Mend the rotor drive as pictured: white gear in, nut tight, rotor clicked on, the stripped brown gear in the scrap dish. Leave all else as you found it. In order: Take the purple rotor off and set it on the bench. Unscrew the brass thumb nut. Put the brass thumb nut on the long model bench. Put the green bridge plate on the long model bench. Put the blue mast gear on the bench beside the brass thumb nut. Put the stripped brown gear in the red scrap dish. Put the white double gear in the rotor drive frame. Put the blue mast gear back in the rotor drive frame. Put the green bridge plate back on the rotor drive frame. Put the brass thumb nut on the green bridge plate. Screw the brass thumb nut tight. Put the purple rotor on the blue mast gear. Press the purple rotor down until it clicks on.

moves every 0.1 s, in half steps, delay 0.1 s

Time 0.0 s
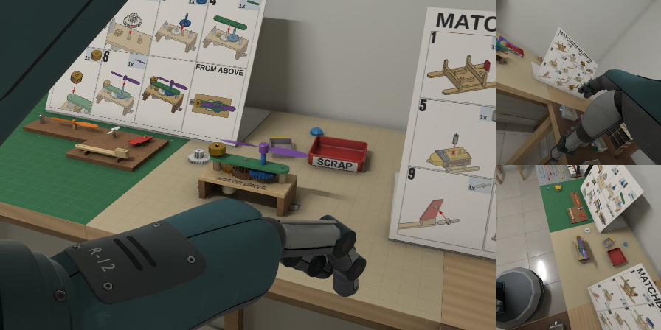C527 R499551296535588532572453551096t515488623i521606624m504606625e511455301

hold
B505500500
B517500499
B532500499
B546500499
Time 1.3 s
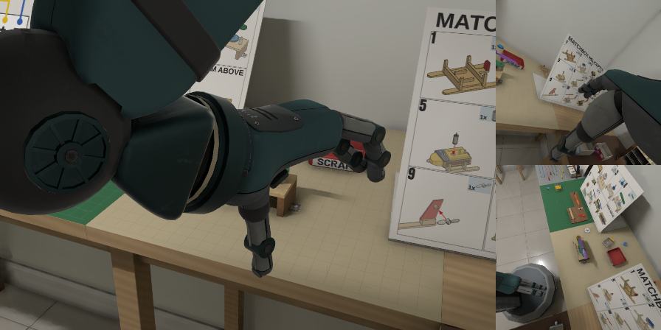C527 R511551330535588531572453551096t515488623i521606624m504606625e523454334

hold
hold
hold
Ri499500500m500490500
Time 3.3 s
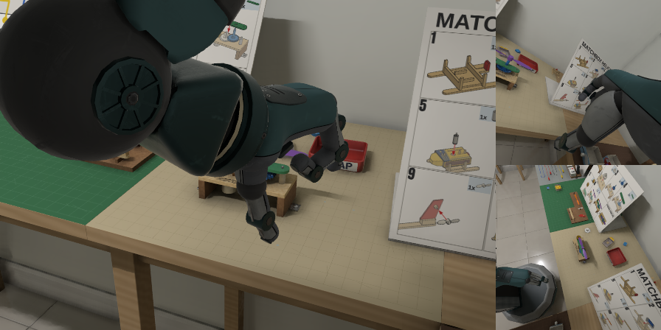C527 R510551339526592530568460562046t515502624i515583617m506543574e519446340

R492496598483474513500t500512484i501491494
R490498602481476515500t501511487i501491499
R490498604479478514500t501512493i500495500
R490496604479478512500t501509497i501495500
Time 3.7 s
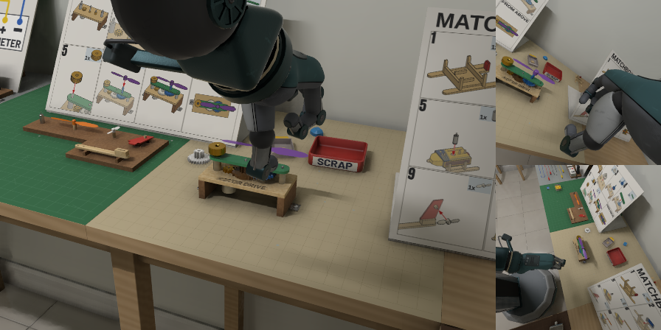C527 R508551359513597520558476578025t516517608i517570608m506543574e509427350

R490496604479480510500t500504499
R488498601479482510500
R489498589481486511500t500500499
R490500571485488507500t501503500
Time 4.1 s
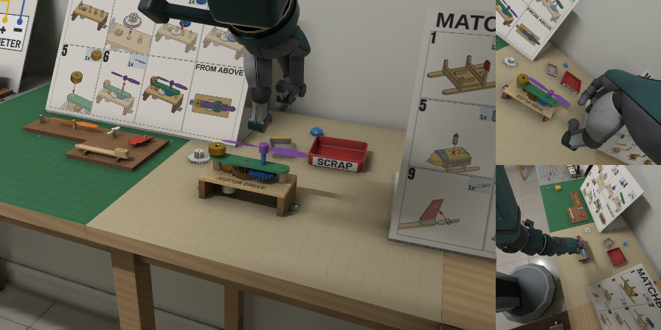C527 R506551380503600507548492588017t516523606i518567608m506543574e498414354

R494516550490492505500
R495534534494494504500t500499500i500499499
R497546518496498502500t500502499i500496498m500500499
R498546506t500502500i500499500m500501500
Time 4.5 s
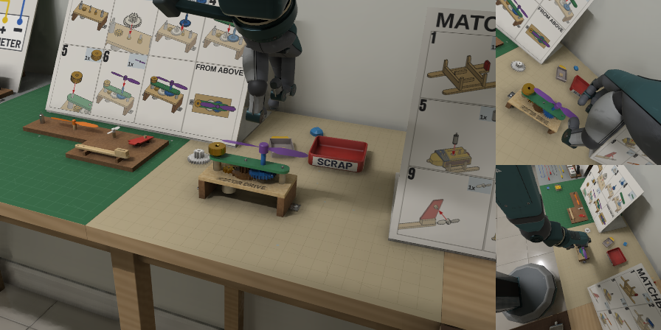C527 R505556389500600500543500590015t517525606i518567608m506543574e494414356

R498536500t500504499i500497499m500500499
R500524500t500501501i500502501m500500501
R500516500
R500510500
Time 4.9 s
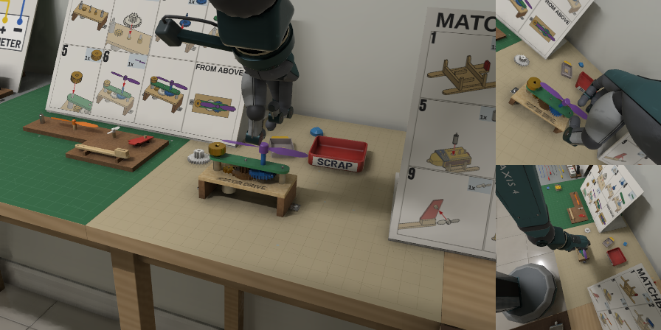C527 R505562390500600500543500590011t517528606i518565607m506543574e494421358

R500506498
hold
hold
hold
R499508510506510506500
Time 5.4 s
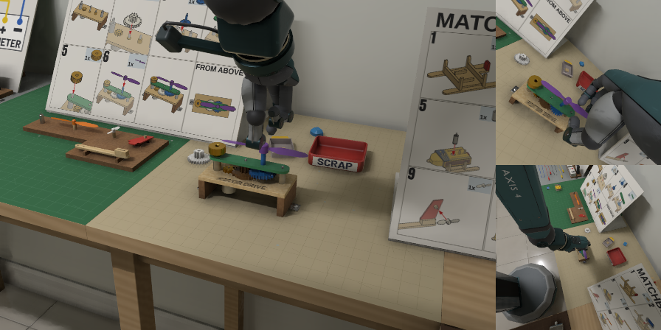C527 R505564389500600500543500590013t517527607i518567608m506543574e494423358

R501514518509520513500
R500518522511526517500
R500520522511526517500
R500520522513524517500
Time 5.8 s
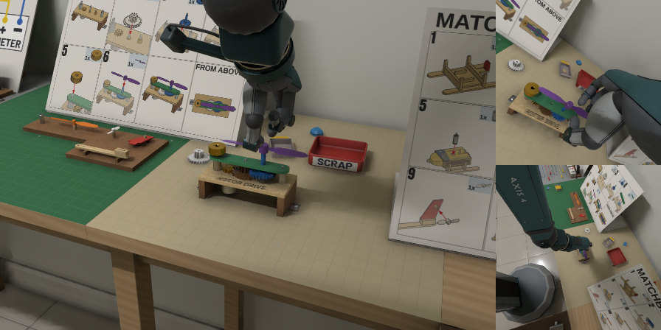C527 R505566393493600505553500585013t517527607i518567608m506543574e494426359

R500520520511522515500
R501520514509516511500
R501518508506510506500
R502514504
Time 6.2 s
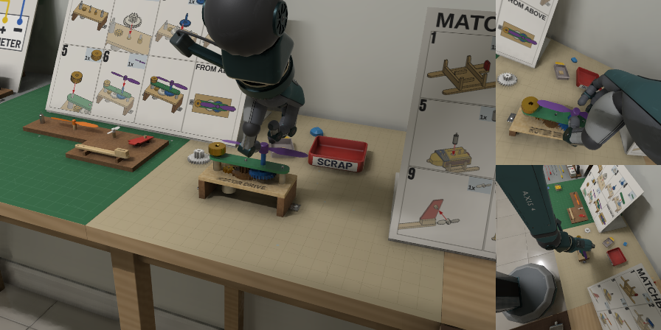C527 R504570397484598514566500575013t517527607i518567608m506543574e494432359

R500510500502502502500
R500506500
R500502500500500500500
hold
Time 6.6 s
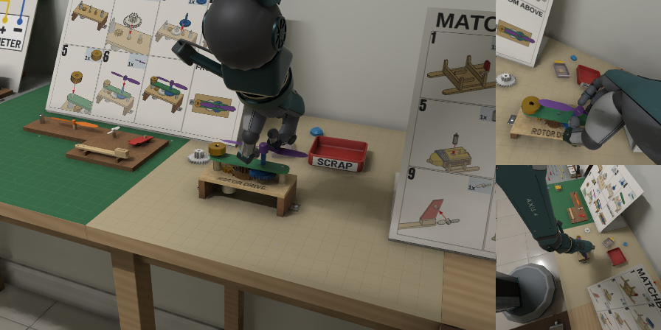C527 R504573398482597516568500573013t517527607i518567608m506543574e494434359

Rt500505499i500495500
hold
Ri500495500
Ri501495500
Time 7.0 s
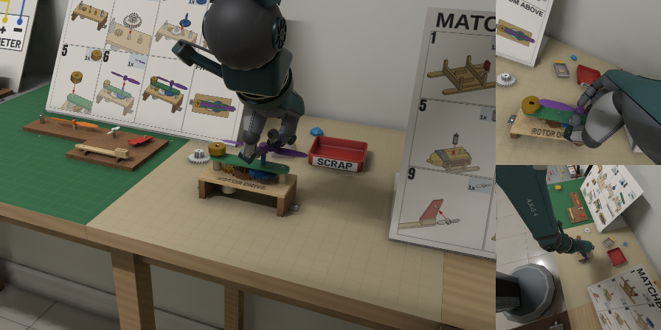C527 R504573398482597516568500574007t517531606i518563608m506543574e494434359

Ri501495500
Rt501501501i501495500
Rt500502501i500495500
Ri500500499
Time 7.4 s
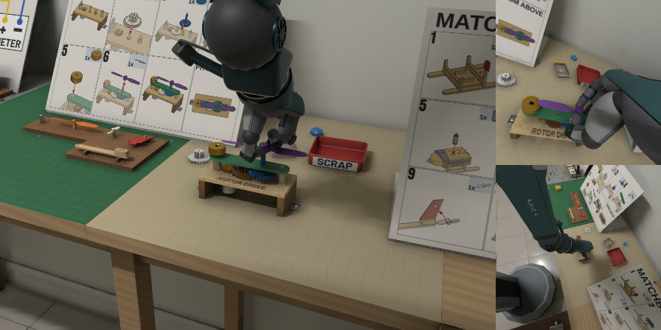C527 R504573398482597516568500574003t518533607i519558608m506543574e494434359

Rt500501499i500498499m500500499
Rt501502498i501497498m500500497
hold
Rt501504498i501496498m500500497
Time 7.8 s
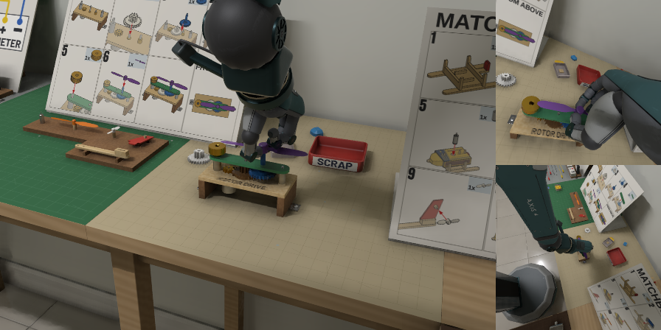C527 R504573398482597516568500574002t518533606i519557608m506543573e494434359

Rm500500497
Rt500503499m500500497
Rm500500497
Rm500500497
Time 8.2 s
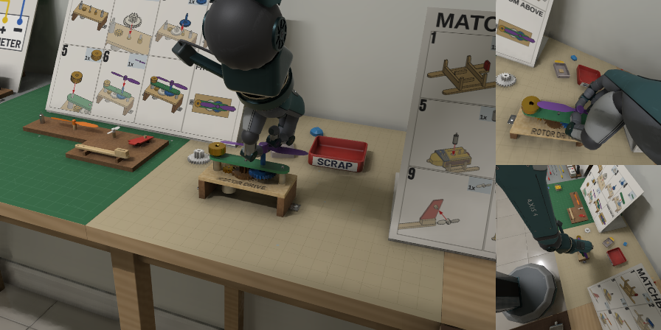C527 R504573398482597516568500574001t518534606i519557608m506543569e494434359

hold
Rt500504498i500495498m500501497
R500498500t501507496i501492496
R500496500t501509496i502491496m500501498
R500492500t501509495i502491495m500501498
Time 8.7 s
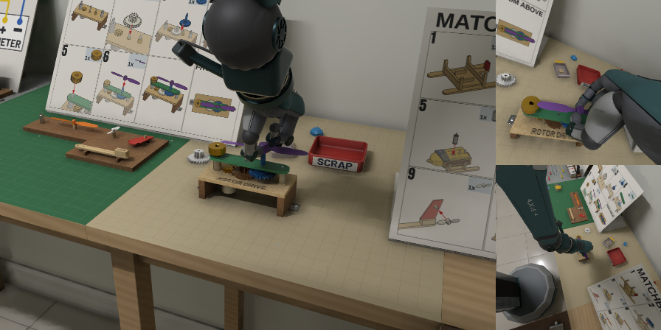C527 R504573398482597516568500574001t518534606i519556608m506544565e494434359

R500490500
R500486500i500491495
R500484498
R500478500
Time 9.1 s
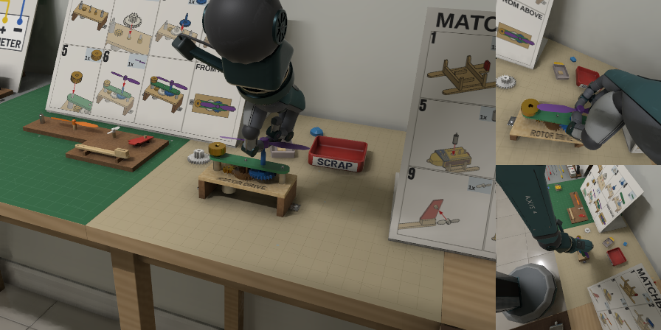C527 R504571398483597516568500574001t517535605i519556608m506545563e494432359

R502476498
R507484485500502500500
R516494469500506500500
R528500448500512500500
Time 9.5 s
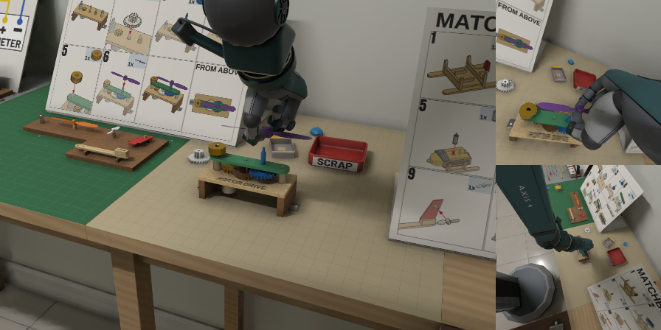C527 R505567396483597516568500573000t517535605i518556608m506545563e494428359

R538500427500516500500
R545500411500520500500
R548504403500524500500
R543524413500522500500
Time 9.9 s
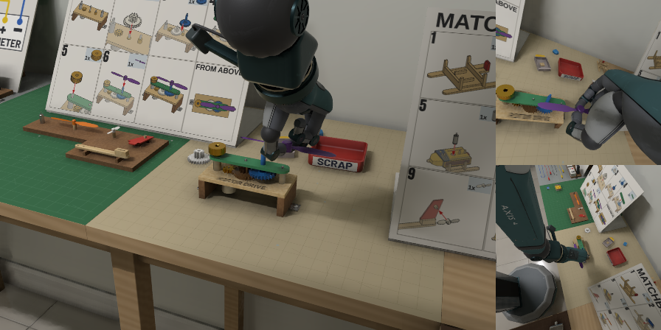C527 R512566383485597518576500565000t517535605i518556608m506545563e502428354

R538548429500518500500
R528578448498514500500
R521594466498510500500
R512584481t501508497i502490494
